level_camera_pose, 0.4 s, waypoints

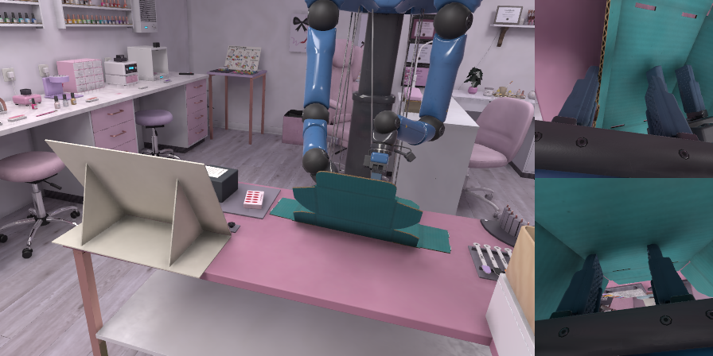R 294 525 947, 64 73 -23, 34 0 94, 49. L 347 477 1040, -14 91 -38, -33 -41 -85, 50. Base. Camera 546, 1 39 92, 100 -4 0
R574631487564573477534500594049 L587619510486591462467459415050 B500500500

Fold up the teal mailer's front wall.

R574635487563574478533500594050 L584620498463590477475467409050
